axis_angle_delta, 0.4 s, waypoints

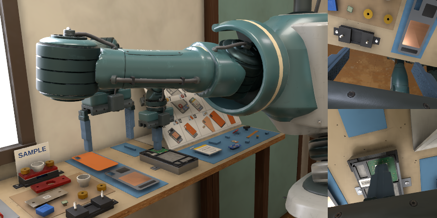R 457 60 39, 1 0 -100, 0 -100 0, 0. L 334 322 154, 0 0 -100, 0 -100 0, 110. Base. Camera -340 779 415, 71 -67 -23, -69 -72 -4

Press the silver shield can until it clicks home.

right position: -0.1 0.0 -1.8; rotation: -0.49 0.87 -0.03 0.2
left position: 0.1 0.0 0.0; rotation: 0.02 1.00 -0.01 0.2
base: -0.1 0.0 0.0
